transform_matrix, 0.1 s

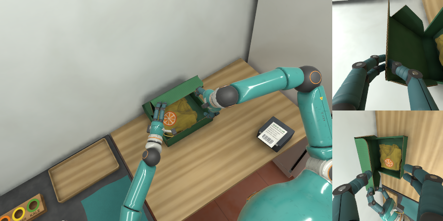R 545 -44 309, 57 1 -82, -82 0 -57, 69, tips 0 -44 145, 12 43 147, -12 43 147. L 661 87 276, 72 -69 8, 11 0 -99, 0, tips 0 6 145, 12 -9 146, -12 -7 146. Base. Camera 53 297 1189, 52 -19 -83, -53 -83 -15
right matrix: 0.003 -0.823 0.568 0.545 -1.000 0.001 0.007 -0.044 -0.006 -0.568 -0.823 0.309; gripper: 0.069; thumb: 0.000 -0.044 0.145; index: 0.012 0.043 0.147; middle: -0.012 0.043 0.147
left matrix: -0.685 0.108 0.721 0.661 -0.725 0.003 -0.689 0.087 -0.077 -0.994 0.076 0.276; gripper: 0.000; thumb: 0.000 0.006 0.145; index: 0.012 -0.009 0.146; middle: -0.012 -0.007 0.146
base: 0.000 0.000 0.000

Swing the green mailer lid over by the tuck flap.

right matrix: -0.006 -0.821 0.571 0.572 -1.000 0.015 0.011 -0.037 -0.018 -0.571 -0.821 0.313; index: 0.012 0.042 0.146
left matrix: -0.675 0.142 0.724 0.669 -0.730 0.012 -0.683 0.089 -0.106 -0.990 0.096 0.269; thumb: 0.000 -0.012 0.135; index: 0.012 0.011 0.137; middle: -0.012 0.015 0.135
